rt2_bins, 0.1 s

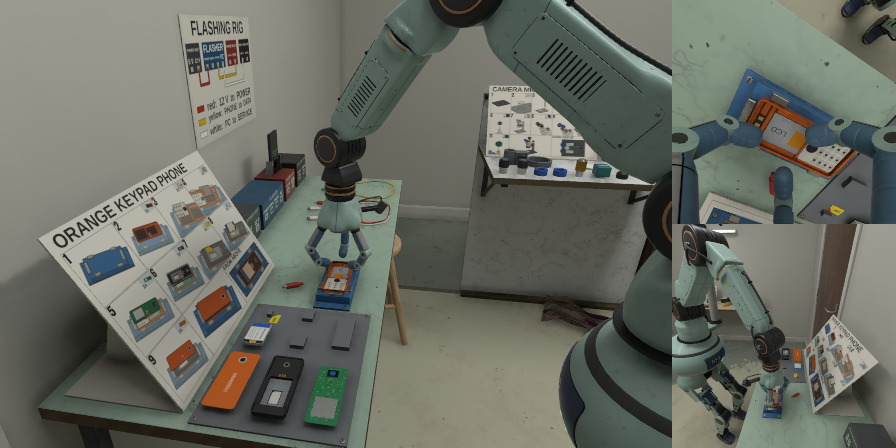R 491 -159 43, 0 0 -100, -23 97 -1, 42, tips 0 -29 133, 25 14 133, -25 14 133. Base. Camera 171 577 496, 37 -83 -41, -91 -40 -1

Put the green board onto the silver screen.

0 128 128 130 128 128 128 179 128 128 128 128 128 128 128 128 128 128 128 128
